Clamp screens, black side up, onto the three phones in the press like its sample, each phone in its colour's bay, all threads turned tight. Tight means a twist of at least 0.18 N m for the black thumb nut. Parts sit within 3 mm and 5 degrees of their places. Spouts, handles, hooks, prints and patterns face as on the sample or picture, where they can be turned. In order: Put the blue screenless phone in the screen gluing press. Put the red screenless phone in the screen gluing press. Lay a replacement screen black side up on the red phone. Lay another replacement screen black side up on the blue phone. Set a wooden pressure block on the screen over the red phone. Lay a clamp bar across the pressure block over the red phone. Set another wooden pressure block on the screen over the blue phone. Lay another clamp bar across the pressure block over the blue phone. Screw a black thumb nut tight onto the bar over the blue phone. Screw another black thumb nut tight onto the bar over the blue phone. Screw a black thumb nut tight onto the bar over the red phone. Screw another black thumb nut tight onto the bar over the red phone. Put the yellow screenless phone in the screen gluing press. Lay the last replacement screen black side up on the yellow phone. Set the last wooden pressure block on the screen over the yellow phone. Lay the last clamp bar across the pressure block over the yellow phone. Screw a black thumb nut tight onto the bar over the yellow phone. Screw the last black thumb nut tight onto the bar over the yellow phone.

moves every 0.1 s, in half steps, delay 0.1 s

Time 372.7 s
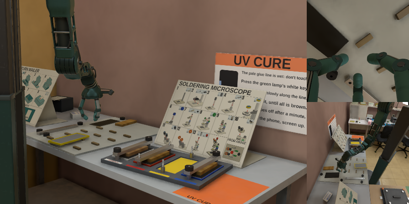C510 R430599694500600501465501406039t500472652i524514652m476514652e421529612

hold
R500498500
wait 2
R494496505
R487492511500496500500
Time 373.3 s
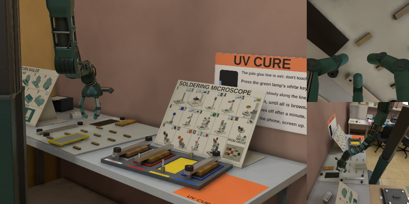C510 R430598694500600501465501406039t500472652i524514652m476514652e421529612

R476486521500492500500
R465486530500490500500
R450488540500488502500
R443494547500484502500
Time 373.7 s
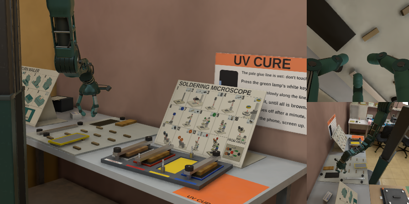C510 R425596698500600501469501405039t500472652i524514652m476514652e420528616

R445504544500484500500
R456512535500488500500
R472516523500492500500
R483514514
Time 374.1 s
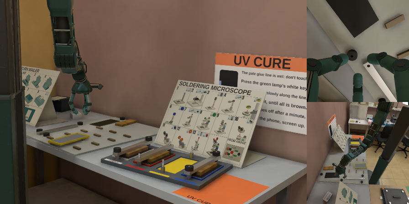C510 R415596707500600500479500402039t500472652i524514652m476514652e416524625

R493508507500498500500
hold
hold
hold
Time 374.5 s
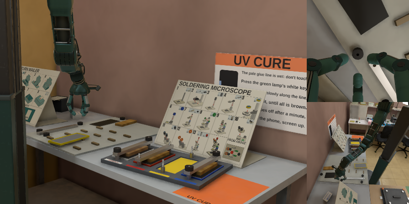C510 R412598709500600500481500402039t500472652i524514652m476514652e415522628

R500506500
R500514500
R500526500
R500536498
R500542498
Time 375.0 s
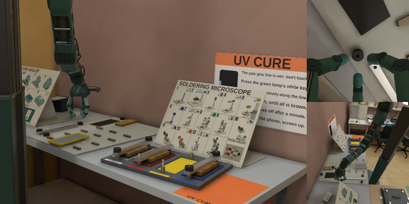C510 R412601709500600500481500402039t500472652i524514652m476514652e415521629

R500540500
R500530502
R500520502
R500510500
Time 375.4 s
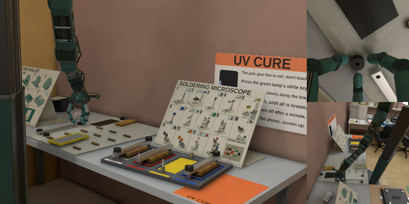C510 R412609709500600500481500402039t500472652i524514652m476514652e415518634

hold
hold
Rt500502500i498499500m502499500
Rt500507500i493496500m507496500
Rt500511500i490494500m510494500
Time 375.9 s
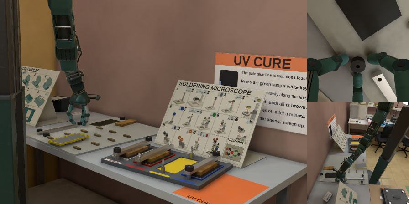C510 R412610709500600500481500402039t500472652i524514652m476514652e415518636

Rt500504500i497498500m502499500
Rt500504499i494497498m505497498
Rt500506497i490495495m509495495
Rt500508497i489494495m511494495
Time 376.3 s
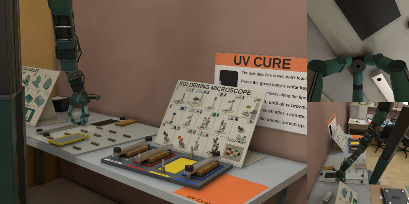C510 R412610709500600500481500402026t500479652i519511652m482510652e415518636

Rt500507497
hold
hold
R500490500
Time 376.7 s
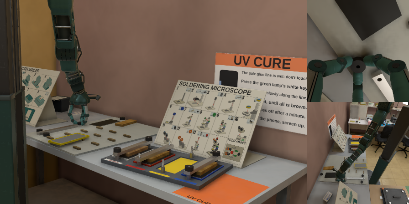C510 R412610709500600500481500402023t500480652i517510652m483510652e415518636

R502476500
R508458497500506500500
R517444490500512500500
R542440479500520500500
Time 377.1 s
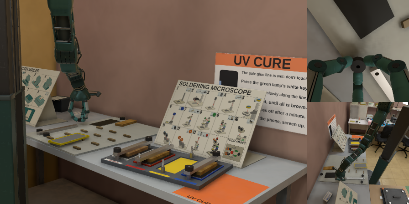C510 R413604709500600500479500402023t500480652i517510652m483510652e415520632

R567444464500528500500
R591454450500534500500
R604464436500536500500
R609476428500534500500
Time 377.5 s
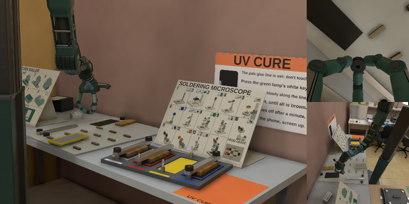C510 R428593700500600501459501409023t500480652i517510652m483510652e419526620

R608482422500534500500
R603490416498534500500
R599494411498534498500
R596498407498536498500
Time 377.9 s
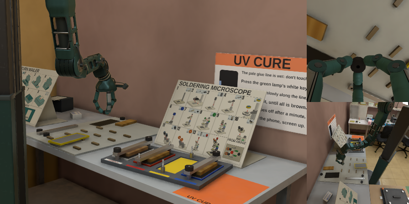C510 R452590681499600501436500423023t500480652i517510652m483510652e424531604

R594500405500536498500
R590502406500538498500
R588502406500538498500
R586502406498540498500
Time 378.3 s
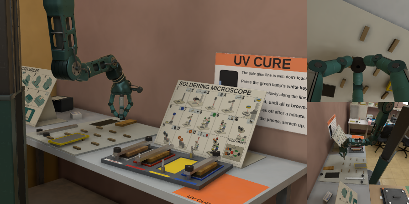C510 R469590664499600501420500440023t500480652i517510652m483510652e424532596

R584502408498540498500
R584502408498538498500
R588504406500538498500
R592504403500538498500
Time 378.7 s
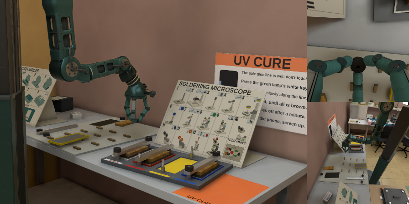C510 R486590644500600501406500465023t500480652i517510652m483510652e423532591

R592506401498538500500
R590506400498538500500
R586508400498536498500
R576508405498534498500
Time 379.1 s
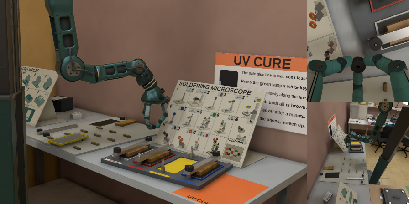C510 R505591624499600502400499492023t500480652i517510652m483510652e428532592

R565510412498530498500
R552510424498526498500
R539510437498520498500t500507497m508494496
R527508457498514498500
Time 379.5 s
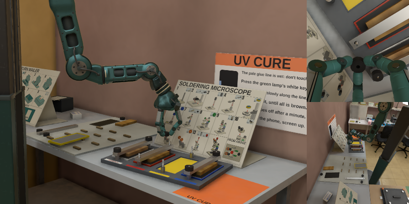C510 R517593606500600501401500512023t500480652i517510652m483510652e435531592

R515508472500510498500
R507504487
hold
R500500500498500500500
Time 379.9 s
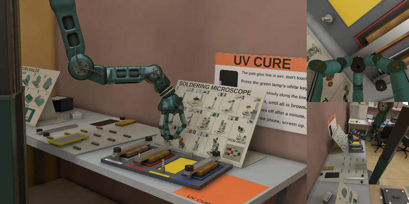C510 R520595601501600501402500518023t500481652i517510652m483510652e438531591

Rm508494496
Rm508494496
Rm508494496
R500504502m508494496
R500508502m508494496
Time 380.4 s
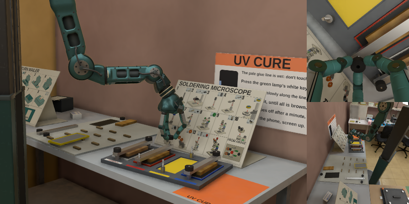C510 R520595601501600500402500518023t500481652i517510652m483510652e438530591

R500510500m508494496
R500512500m508494496
R498512500m508494496
R498512500i491494496m508494496
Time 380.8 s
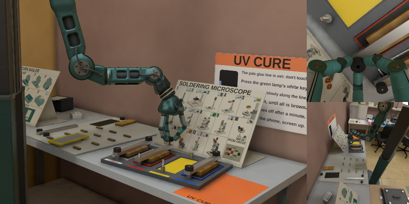C510 R520597601500600500402500518023t500481652i517510652m483510652e438530591

R500512500m508494496
R500510500m508494496
R500506500m508494496
R500504500m508494496
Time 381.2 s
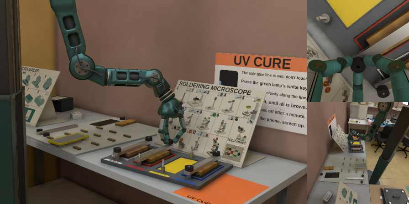C510 R520599601501600500402500518023t500481652i517510652m483510652e438530591

Rm508494496
Rm508494496
Ri491494496m507494497
R500500502t500503498i496497498m504497498
R496500504t500499500i500500501m500500499
R495500507i501500500m499500500
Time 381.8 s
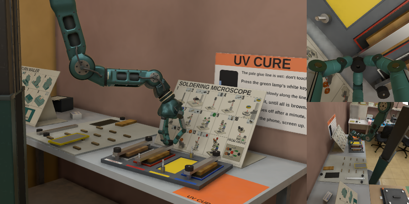C510 R520600601501600500402500518024t500480651i518510652m483510652e439530591

R495500507t500499500i501501500m498501500
R493500509t500499499i502501499m497502500
R493500509t500498499i503501499m496502500
R489500511t500493500i507504500m493504501
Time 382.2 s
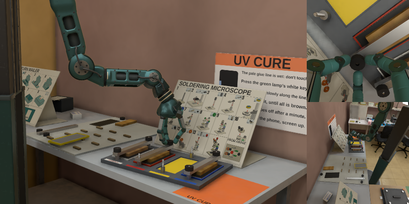C510 R519600603501600500402501518031t500475652i520512652m481511651e437531591

R485498514t500493500
R484498498t500494500m495503501
R487500469t500497500
R475500458t500499500
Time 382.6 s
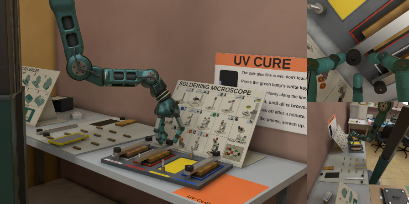C510 R516599602501600500402501518047t500465653i526515653m475515652e435531591

R457502471500498502500t500502500
R450500501t500504499
R457500531t500507499
R482502552t500511498
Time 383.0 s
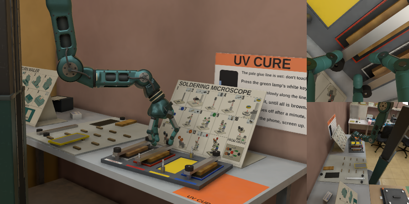C510 R509599598500600500402500518050t500461654i527515653m474515652e428532589

R517500564t500511498
R547498543500494498500
R557502506
R541502467t500498501
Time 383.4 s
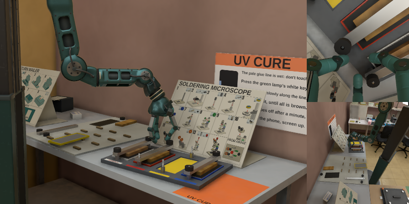C510 R514600607501600500401501516041t500474651i527515653m474515652e433531591

R512498444t500496501
R478498446500498500500t500496501
R450500465
R446502500
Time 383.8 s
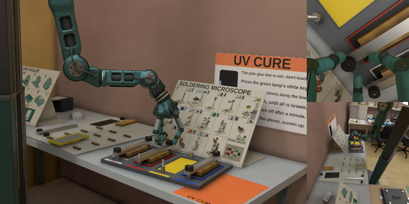C510 R514599599501600501401501515047t500466653i527515653m474515652e433531590

R455502533t500506499
R484502552t500507499
R515500565504496502500
R543500539t500501500
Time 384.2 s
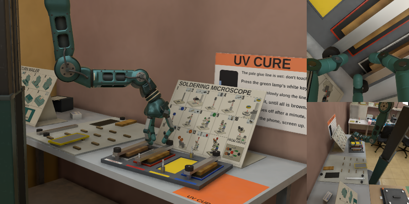C510 R507599603501600500401501516041t500474652i527515653m474515652e426532589

R553502504t500497501
R539500470500498500500
R516498446t500494501
R482500444t500496501
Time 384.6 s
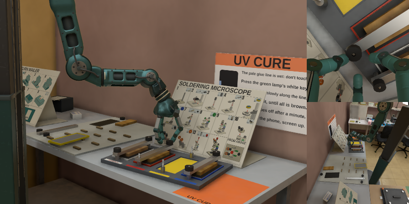C510 R516599605500600501401500514043t500471653i527515653m474515652e435531591

R451502461500500500500
R445500498t500503499
R453502531t500505498
R482500552500498500500t500506498
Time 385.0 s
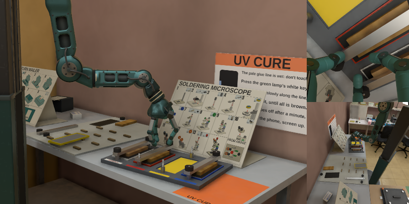C510 R509599598501600500401501514047t500465653i527515653m474515652e428532589

R515500563t500505499
R541500540500496500500
R553502504
R541500469502498502500t500497501
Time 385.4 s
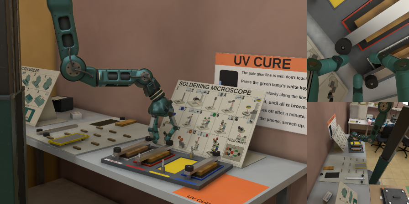C510 R514600607501600500401501512042t500473651i527515653m474515652e433531591

R514500446t500496501
R480500446500498500500t500497501
R452500465
R445500498
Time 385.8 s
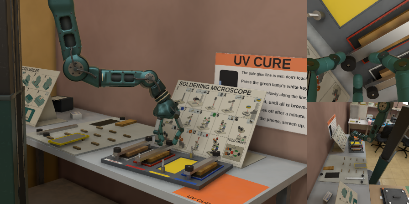C510 R515599599501600501401500511047t500465654i527515653m474515652e433531590

R451502530t500506499
R477502551t500508498
R513500563502496500500t500507498
R539500542
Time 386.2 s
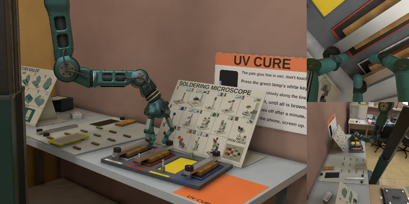C510 R507599603501600501401501512042t500473652i527515653m474515652e426532589

R551502508t500498500
R541502471t500497501
R516500448t500496501
R505500455t500497501
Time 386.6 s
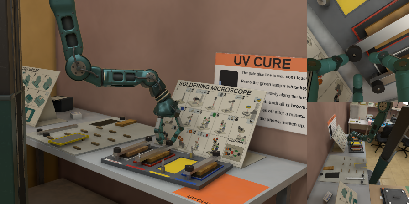C510 R517599604501600501400500510044t500471652i527515653m474515652e434531591

R515500488
R521498510500500500500
R515500512
hold
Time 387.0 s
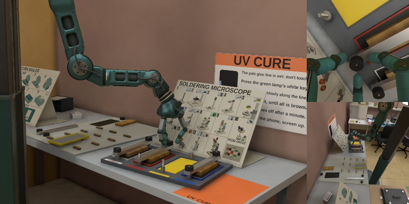C510 R519599601500600501401500510044t500469652i527515653m474515652e438531591

R500500500
hold
R487498491
R474498483
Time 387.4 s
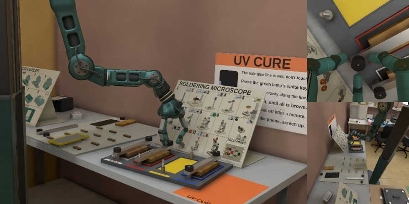C510 R519599601500600501400500510044t500469652i527515653m474515652e437531591

R462500480
R452500483
R450500500
R453502525t500506499
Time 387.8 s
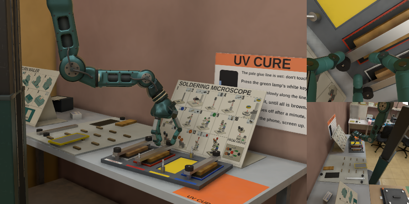C510 R512599597501600500401501510048t500464654i527515653m474515652e430532589

R475502549t500508498
R507502564t500506499
R537502546
R552502514
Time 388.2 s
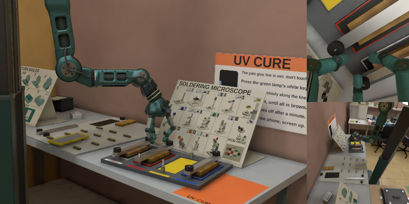C510 R509599606501600500401501510042t500473652i527515653m474515652e427532589

R544500479t500498500
R523500453t500497500
R492500447
R463502456
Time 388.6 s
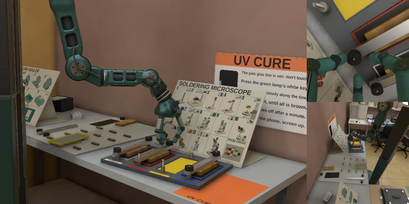C510 R517599602500600501400500510045t500468652i527515653m474515652e435531591

R448502486t500502500
R448502518t500504500
R466502542t500506499
R495502559t500506499
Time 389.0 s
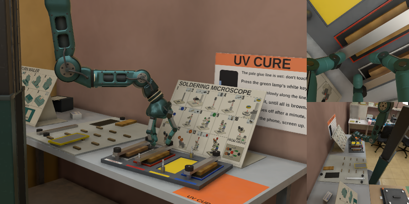C510 R507599600500600500401500511043t500471652i527515653m474515652e426532589

R528502551
R547502527t500501500i499500500
R555500492i498499499m502499499
R550500464t500503499i494496498m506496498
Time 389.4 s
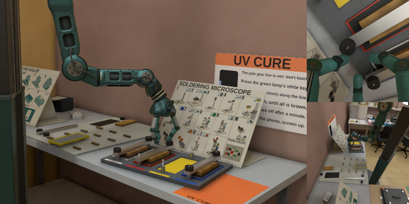C510 R515599606500600500401500510041t500474652i526515652m474515652e434531591

R534500462t500506498i490494496m510494496
R514500478t500507497i490494496m510494496
Rt500506498i492496497m508496497
Rt500494502i505503503m494504503
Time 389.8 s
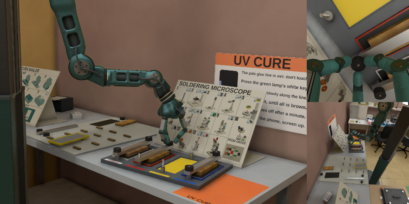C510 R520599601500600501400500510023t500480649i517510649m483510649e438530591

R500500502t500492503i508505504m491505504
Rt500492503i509505504m490506504
Rt500501502i500500502m500500502
R500502500500502500500t500509500i492495500m509495500
